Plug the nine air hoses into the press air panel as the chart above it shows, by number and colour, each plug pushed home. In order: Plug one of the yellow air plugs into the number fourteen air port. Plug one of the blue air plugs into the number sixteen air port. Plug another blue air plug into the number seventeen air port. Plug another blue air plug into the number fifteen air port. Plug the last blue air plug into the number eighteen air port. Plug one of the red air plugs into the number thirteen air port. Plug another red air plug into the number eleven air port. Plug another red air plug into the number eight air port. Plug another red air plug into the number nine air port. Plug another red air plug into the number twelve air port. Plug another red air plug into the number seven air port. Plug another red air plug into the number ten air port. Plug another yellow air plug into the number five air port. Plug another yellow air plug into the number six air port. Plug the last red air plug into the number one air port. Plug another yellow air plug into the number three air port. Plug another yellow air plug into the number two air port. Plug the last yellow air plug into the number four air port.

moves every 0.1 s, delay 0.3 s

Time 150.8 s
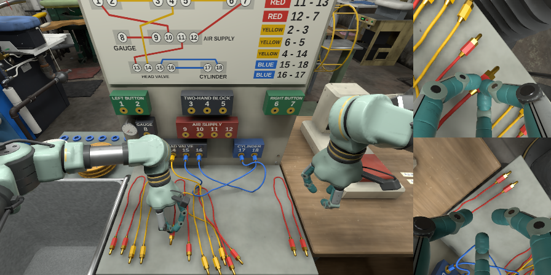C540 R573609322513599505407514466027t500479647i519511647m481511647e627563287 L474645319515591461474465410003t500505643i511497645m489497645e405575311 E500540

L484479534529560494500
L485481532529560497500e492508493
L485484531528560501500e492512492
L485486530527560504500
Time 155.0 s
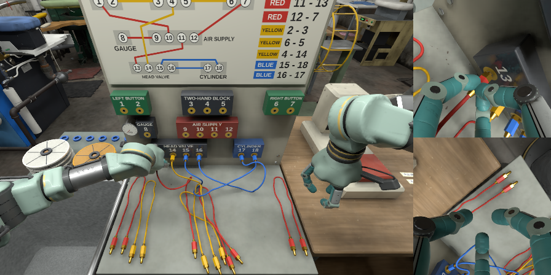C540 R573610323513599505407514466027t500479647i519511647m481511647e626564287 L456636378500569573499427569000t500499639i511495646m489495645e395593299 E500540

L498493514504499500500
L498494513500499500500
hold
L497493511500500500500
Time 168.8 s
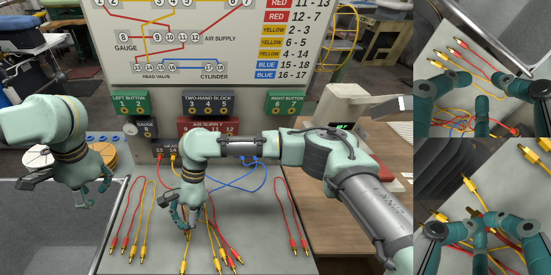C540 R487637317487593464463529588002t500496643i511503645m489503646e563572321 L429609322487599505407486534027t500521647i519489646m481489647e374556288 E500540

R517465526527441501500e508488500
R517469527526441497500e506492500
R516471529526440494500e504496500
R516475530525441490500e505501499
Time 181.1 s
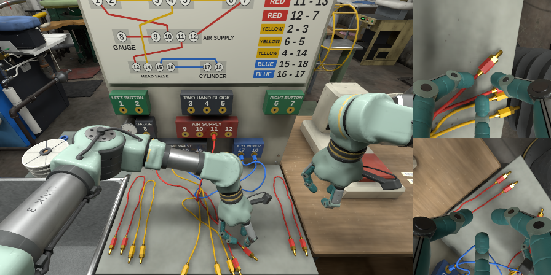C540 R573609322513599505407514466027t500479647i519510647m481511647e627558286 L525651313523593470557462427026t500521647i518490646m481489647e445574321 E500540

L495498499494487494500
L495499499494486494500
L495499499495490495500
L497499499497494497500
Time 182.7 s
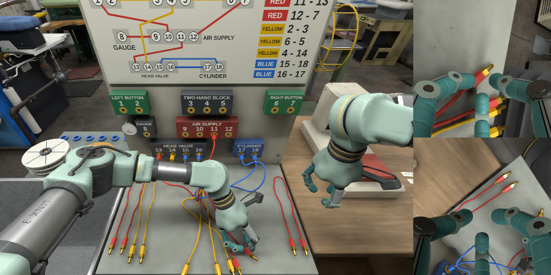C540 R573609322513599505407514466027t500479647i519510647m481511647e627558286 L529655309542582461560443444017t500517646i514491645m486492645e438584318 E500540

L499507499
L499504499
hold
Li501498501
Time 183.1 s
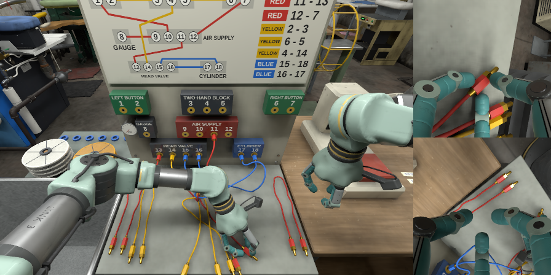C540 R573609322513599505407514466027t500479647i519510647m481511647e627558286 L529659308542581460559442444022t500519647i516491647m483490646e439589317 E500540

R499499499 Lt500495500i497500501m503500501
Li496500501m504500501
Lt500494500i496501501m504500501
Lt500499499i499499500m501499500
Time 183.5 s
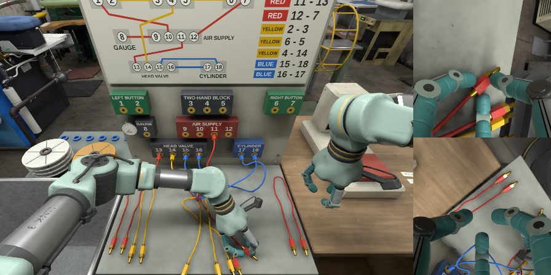C540 R573609322513599505407514466027t500479647i519510647m481511647e627558286 L529659309542581460559442444021t500519647i516492646m483492646e439589317 E500540

Lt500494496i493502496m507502496
L499501498500500500500t500494497
Lt500494498i493503497m508503497
hold
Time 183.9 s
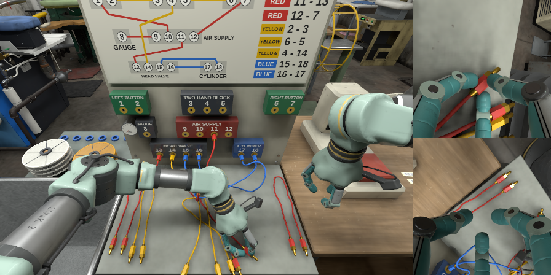C540 R573609322513599505407514466027t500479647i519510647m481511647e627558286 L529659309543581460559442444015t500515647i514494647m486494647e439589317 E500540

L499500499
L499496499i493502497
L499491499
L499485498
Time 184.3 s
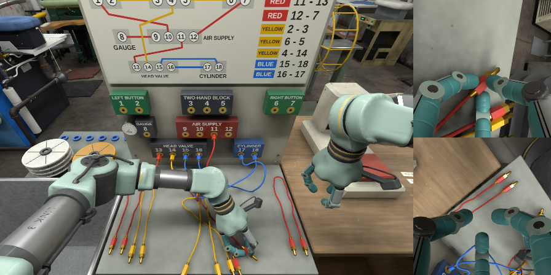C540 R573609322513599505407514466027t500479647i519510647m481511647e627558286 L529659308543581460559441444013t500514646i513494646m486494646e439590317 E500540

L499481499i491502496m509504495
L499484499i489503495m510504495
L499489498t500497499i488503495m512504494
Lt500496498i487504494m513504494
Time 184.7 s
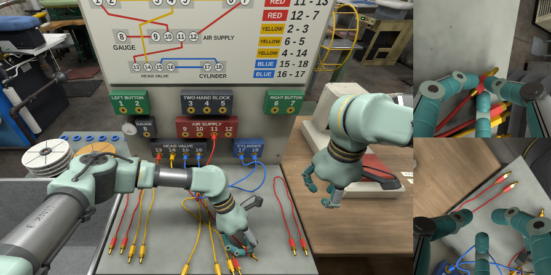C540 R573609322513599505407514466027t500479647i519510647m481511647e627558286 L529657308542581460559442444011t500511645i513495646m486494646e439588317 E500540

L499497499t500495498m514505493
Li485504493m515505492
Lt500495498i484504492m516506491
L498497499t500495497i483505490m518506490
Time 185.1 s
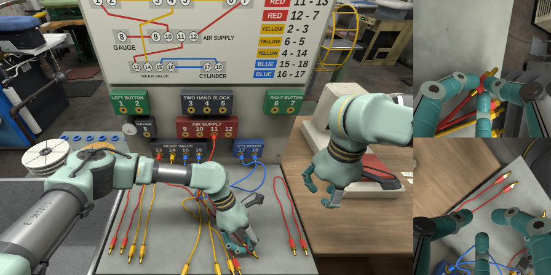C540 R573609322513599505407514466027t500479647i519510647m481511647e627558286 L529654308542581460559442444009t500510645i512495646m487495646e438586318 E500540

L493491503504505498500t500495497i482505490m519507489
L485482508510512496500t500495497i481506489m520507488
L472471517520524493500t500495497i480506488m522507487
L461463524529535491500t500494497i479506487m523508486
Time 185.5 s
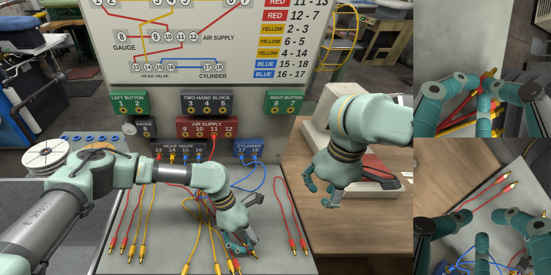C540 R573609322513599505407514466027t500479647i519510647m481511647e627558286 L529654308542581460559442444007t500508644i512495646m487495646e438586318 E500540

L453458530535544490500i478506487
L448457533537550490500m523507486
L447457534538554492500t500493496i483508489m517507490
L446458533538556495500e461476493
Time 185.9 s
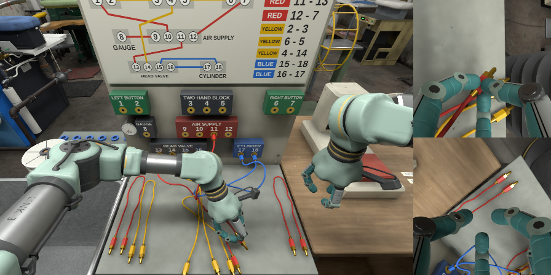C540 R573609322513599505407514466027t500479647i519510647m481511647e627558286 L521646314539586467539452421006t500507643i511496645m487495646e432580319 E500540

L447460533538558497500
L448463532537559500500
L449465531536560503500
L450468530535560506500
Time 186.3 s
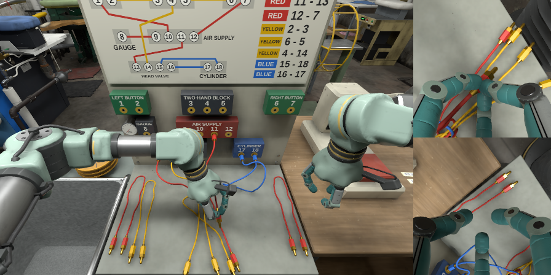C540 R573609322513599505407514466027t500479647i519510647m481511647e627559286 L505634325533593483484488402002t500505642i511498645m489497645e419571318 E500540

L452470529533560509500
L453472527532559511500
L455475526530559514500
L456476526530559517500e475499486
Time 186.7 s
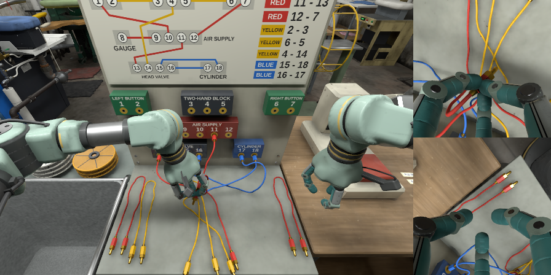C540 R573610322513599505407514466027t500479647i519510647m481511647e627559286 L490624335526597501429520432002t500505642i511498645m489497645e408566314 E500540

L457479525528560521500m517507489e478501487
L458481524527560524500e478506486
L459483522526560527500e480507486
L459486522525559529500e480507485
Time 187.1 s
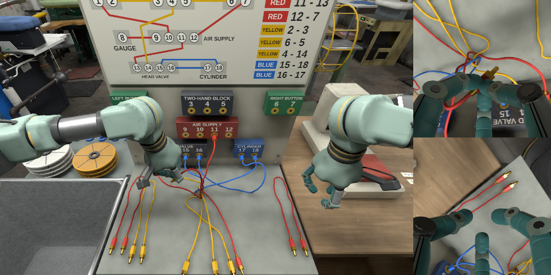C540 R573610322513599505407514466027t500479647i519510647m481511647e627559286 L476616345519596519402520494002t500505642i511498645m489497645e400563310 E500540

L461488520524558532500
L462490520522556534500
L465493519521554536500
L467496519519550536500
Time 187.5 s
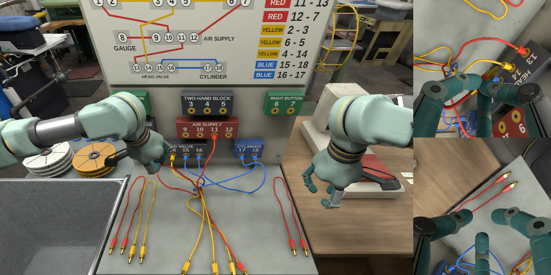C540 R573610322513599505407514466027t500479647i519510647m481511647e627559286 L463612352510592537418487555002t500505642i511498645m489497645e393565306 E500540

L473499521515542532500
L479501524512532526500
L487503525508521517500
L492504524
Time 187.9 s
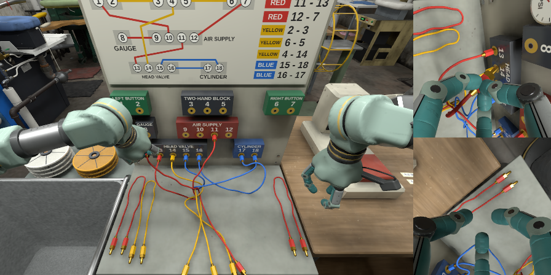C540 R573610322513599505407514466027t500479647i519510647m481511647e627559286 L453610359503585553470450581002t500505642i511497645m489497645e387567301 E500540

L496503517502505504500
hold
hold
hold
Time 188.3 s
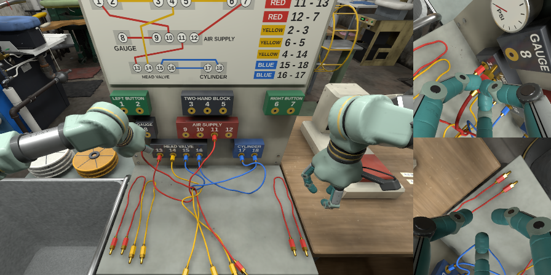C540 R573610322513599505407514466027t500479647i519510647m481511647e627559286 L448611367500580560499440580002t500505642i510497645m488498645e386570299 E500540

hold
hold
hold
L501499498
hold
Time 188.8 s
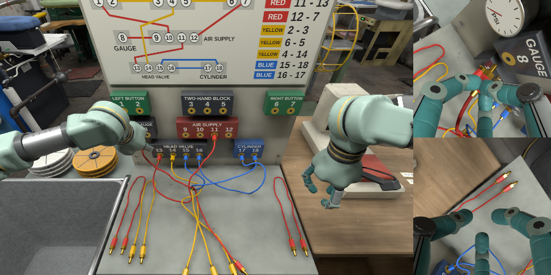C540 R573610322513599505407514466027t500479647i519510647m481511647e627559286 L448611369500580560500440580002t500505642i510496645m488498645e386571300 E500540

hold
hold
hold
hold
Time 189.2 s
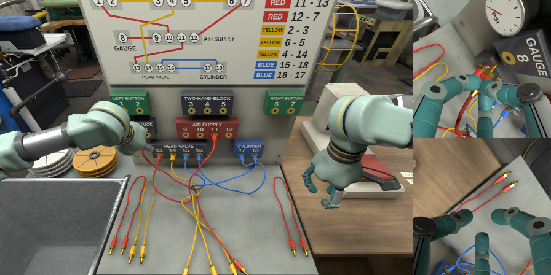C540 R573610322513599505407514466027t500479647i519510647m481511647e627559286 L448612369500580560500440580002t500504642i510496645m488498645e387571300 E500540

hold
L500498499
hold
hold
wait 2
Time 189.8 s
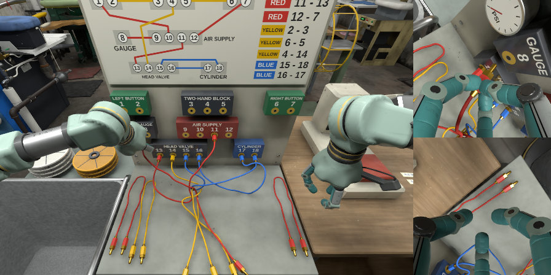C540 R573610322513599505407514466027t500479647i519510647m481511647e627559286 L448612369500580560500440580002t500504642i510496645m488498645e387571300 E500540

L499499501501507500500
L498498503503514500500
L497498507503515500500
L497498509503512500500
L498498511502507500500
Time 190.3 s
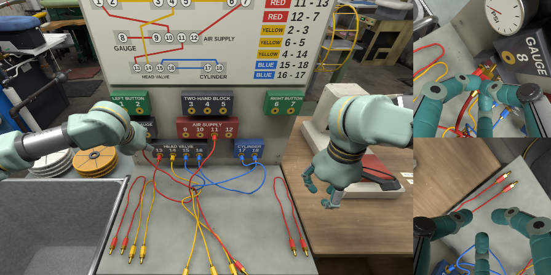C540 R573610322513599505407514466027t500479647i519510647m481511647e627559286 L449611369501580560501440580002t500504642i510496645m488498645e387571300 E500540

L500499512
L500498514
L500498515
L499497514
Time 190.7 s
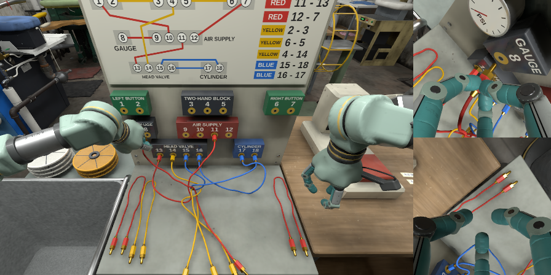C540 R573610322513599505407514466027t500479647i519510647m481511647e627559286 L448611372509578562512438577002t500504642i510496645m488498645e384572297 E500540

L499497512
L498497509
L498498507
Lt500496498
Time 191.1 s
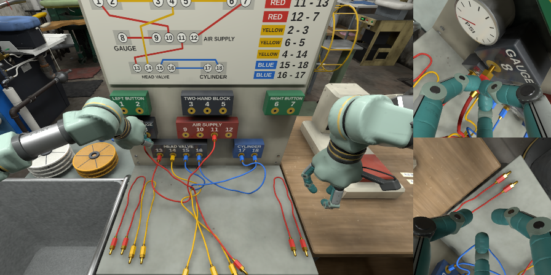C540 R573610322513599505407514466027t500479647i519510647m481511647e627559286 L448611376510578562513438577002t500504642i510496645m488498645e386572299 E500540

hold
Lt500497498
hold
L499498502502499500500t500494496i481512486m523509485
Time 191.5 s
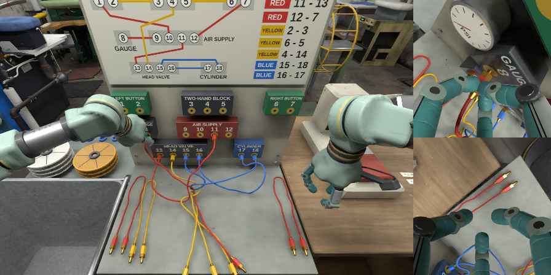C540 R573610322513599505407514466027t500479647i519510647m481511647e627559287 L448611379510578561513438577001t500502641i509494645m487497645e387572300 E500540

L499498501507498500500t500487491i472517476m531514475
L499499500513496500500t500486490i471518474m532514473
L499499500520494500500m533514473
L499498500524493500500
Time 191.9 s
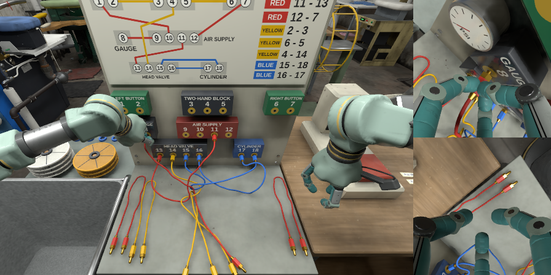C540 R573610323513599505407514466027t500479647i519510647m481511647e627559287 L448611379510578562513438577001t500502640i509494645m487497645e387572300 E500540

L499498502525493500500
L499497505523494500500
L499496509
L499495512
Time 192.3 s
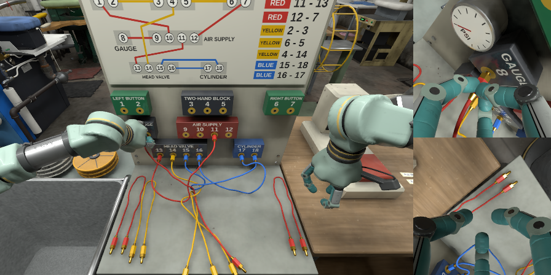C540 R573610322513599505407514466027t500479647i519510647m481511647e627559287 L448611379507568573510427568000t500500639i509493645m487497645e385577298 E500540

L498494514503499500500
L498494515t500490492m533515472
L498494514499500500500t500491493
Lt500492494i471520473
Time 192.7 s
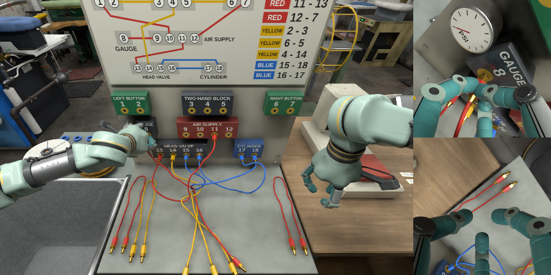C540 R573609323513599505407514466027t500479647i519510647m481511647e627559288 L449611380504554584507416554003t500498638i509492645m487497646e386583296 E500540

L498495510
L498495509
hold
L498495508
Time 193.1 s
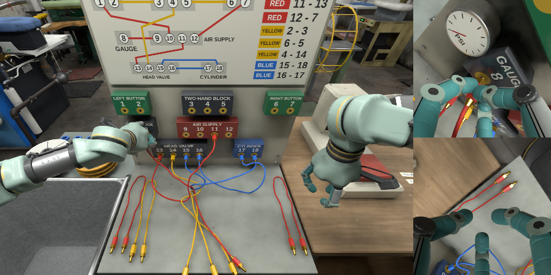C540 R573610323513599505407514466027t500479647i519510647m481511647e627559288 L449611381504557582507418556004t500496637i509491645m487497646e386582297 E500540

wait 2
L497495506501502500500
L495494505500504500500
L495494506500505500500
L495494506500505500500
L495493505500504500500
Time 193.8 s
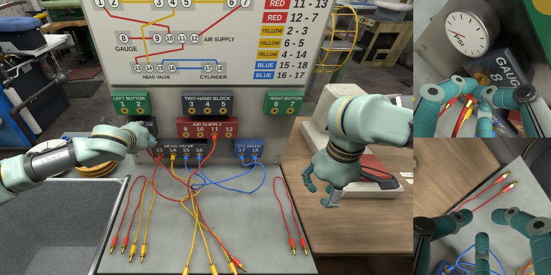C540 R573610323513599505407514466027t500479647i519510647m481511647e627559288 L448611382505557582508418557004t500496637i509491645m487497646e386582297 E500540

L495493505500504500500
hold
hold
hold
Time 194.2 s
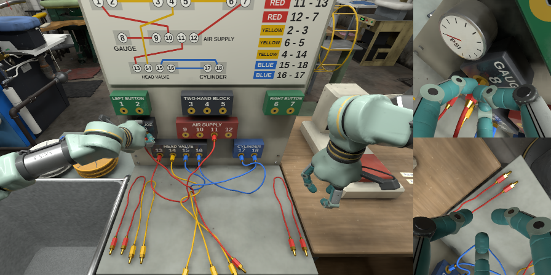C540 R573610322513599505407514466027t500479647i519510647m481511647e627559287 L448611381510559580511419558004t500496637i508490645m487497646e384580295 E500540

hold
R484498494499509499500t500496500i503502500m497502500 L498496500t500493495i471521474
R467499487498519499500t500488500i510506500m489506500 L500498496t500500499i479516483m525511482
R443503479497533498500t500480500i517510500m483510500 L502500494t500514506i496506496m505499497
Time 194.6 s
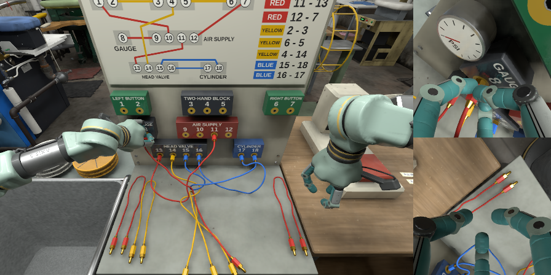C540 R573610322513599505407514466027t500479647i519510647m481511647e627559287 L448611382512560579513420559004t500496637i508490645m487497646e383579295 E500540

R428511474496543497500t500481500i517510500m483510500 L502502492t500523510i511497503m492491503
R420523472496548495500i512507500e430490560 L501499490t500522509i512496502m491489503
R420535473496549494500e422503557 L500495486
R424548476497546493500e422518549 L499491474499498498500t500508502i505498501m497494501
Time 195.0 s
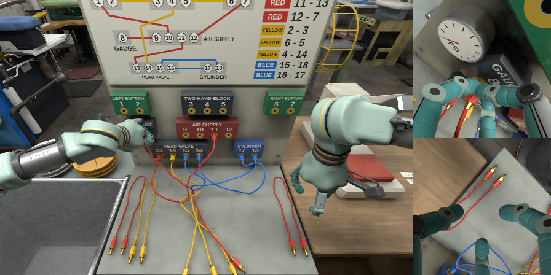C540 R566610320514599502403514480049t500466647i527516647m472516647e622556292 L447610381511559580512419558000t500500637i507493644m489503643e383579294 E500540

R429557480497543492500e423530541 L497487461495495496500t500504502
R435565483498540492500e428542531 L492485443488487490500t500501501
R440569485499537492500e432549522 L487485428479479484500
R449564488500531493500e443549513 L482489418471468479500
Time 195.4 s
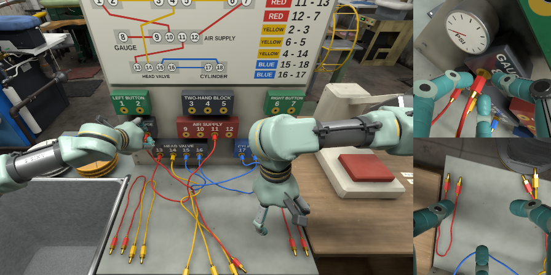C540 R539621311518598488408521534074t500455647i539522647m461522647e601553310 L448609376511559580511419558026t500522646i518489646m481491646e382579293 E500540

R460554491500524495500 L478492414465459477500
R475535494500515497500 L475496418463451478500
R488519497 L473499425462446481500
L474502436463443486500
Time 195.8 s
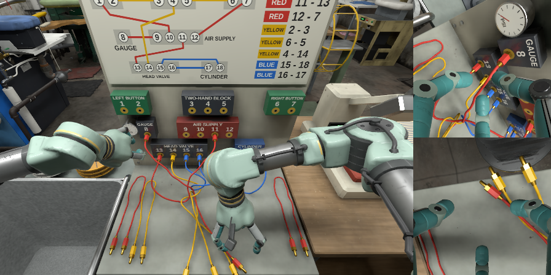C540 R521641306521595479430530564074t500455647i539522647m461522647e579566319 L444606355506573568484433573027t500522647i518489646m482490646e377573288 E500540

L474504447465443491500
L477505460470448495500
L481505471476456499500
L488503482484470500500
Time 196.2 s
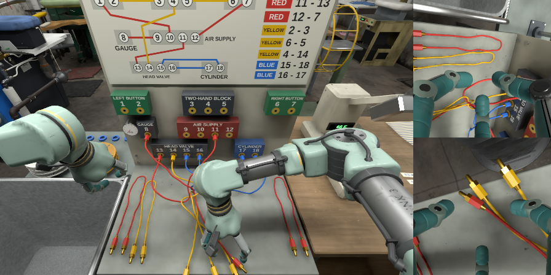C540 R517648306521595476437532571074t500455647i539522647m461522647e572573319 L435607333495593535433470568027t500522647i518489646m482490646e374561287 E500540

L494501490491483501500
hold
hold
hold
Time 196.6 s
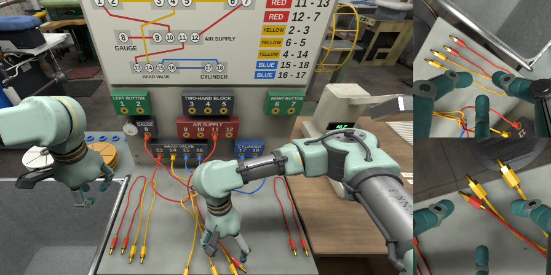C540 R516648306521595476437531571074t500455647i539522647m461522647e572574319 L429609323488599507408486538027t500522647i518489646m482490646e374553287 E500540

hold
hold
hold
R503499499 L502498500
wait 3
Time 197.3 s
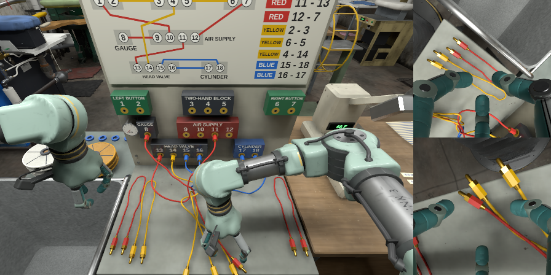C540 R517648306521595476437531571074t500455647i539522647m461522647e572574319 L429609322487599505407486534027t500522647i518489646m482490646e374552287 E500540

hold
hold
R513500494504499496500 L501499498
R526501490508498492500
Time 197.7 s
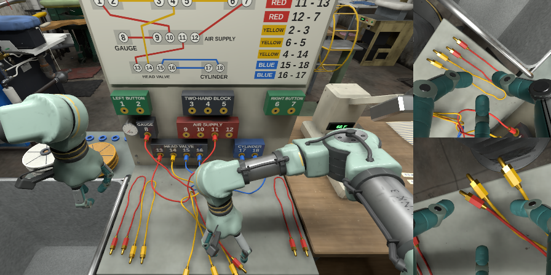C540 R517648306521595476437531571074t500455647i539522647m461522647e573574319 L429609323487599505407486535027t500522647i518489646m482490646e374552288 E500540

R537502486511497489500
R539503486512497488500
R530509488509497491500
R518514493
R508516496
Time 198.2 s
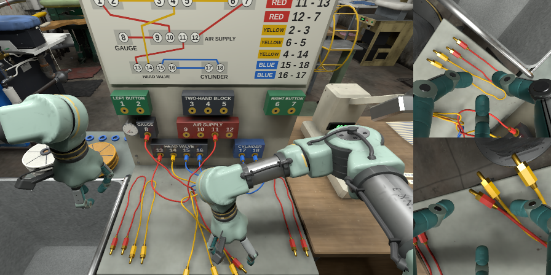C540 R523649304527595483437531572074t500455647i539522647m461522647e574571319 L429609323487599505407486535027t500522647i518489646m482490646e374552287 E500540

R503515499e501516497
R503511501e504513497
R505508503e507512496
R509505505
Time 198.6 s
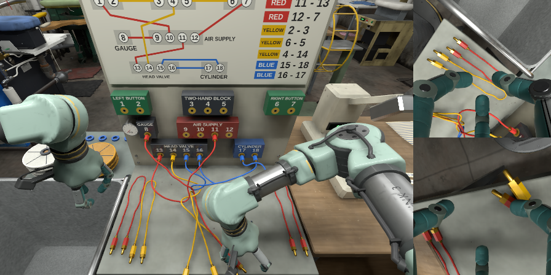C540 R530652302534593491438530572074t500455647i539522647m461522647e574571319 L429609323487599505407486535027t500522647i518489646m482490646e374552288 E500540

R512504508
R513503509
R513501509t500505500m504498500
R509495506t500512500m510494500
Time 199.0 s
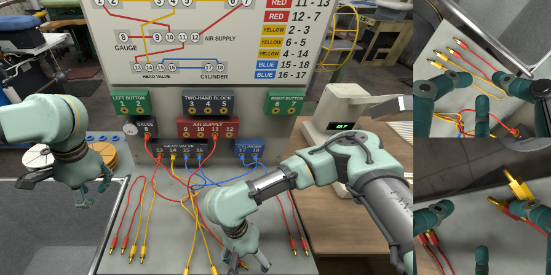C540 R531655302535593491438530572074t500455647i538522646m461522647e575575318 L429609323487599505407486534027t500522647i518489646m482490646e374552288 E500540

R504488503t500513500m510494500
R493483504497500502500t500513500m511494500
R484482506493501503500t500513500m511494500
R477485509490501505500t500506500m510494500
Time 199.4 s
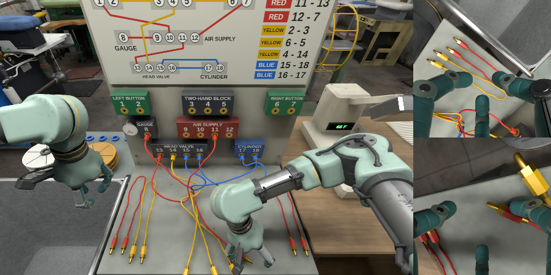C540 R535656305534593490438530572068t500460647i539522647m465520647e579575317 L429609323487599505407486535027t500522647i518489646m482490646e374552288 E500540

R474490511488501505500t500506500m505497500
R476495510489500506500t500504499i496498500m503498499
R479499509491500505500t500514494i483490496m514492493
R485501506493500504500t500501500i494497500m501499500
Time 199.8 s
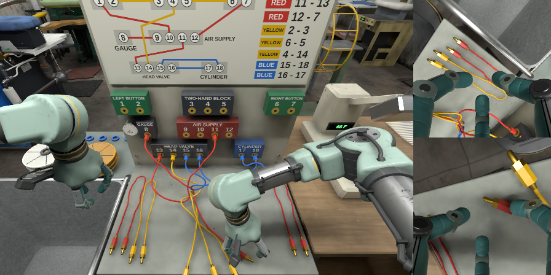C540 R531652307532594486438532571047t500476647i539522647m478513647e578572318 L429609323487599505407486535027t500522647i518489646m482490646e374552288 E500540

R490502504i492495501
Ri492496502
R498500500499500501500i490495500
Rt500504498i494497498m506497498
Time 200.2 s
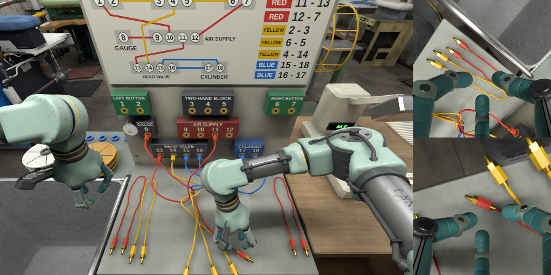C540 R524651310527593475436537567026t500485644i529517645m487507644e574573319 L429609323487599505407486535027t500522647i518489646m482490646e374552287 E500540

Rt500499500i495497500m500501500
Rm499501500
hold
R501499499500499500500
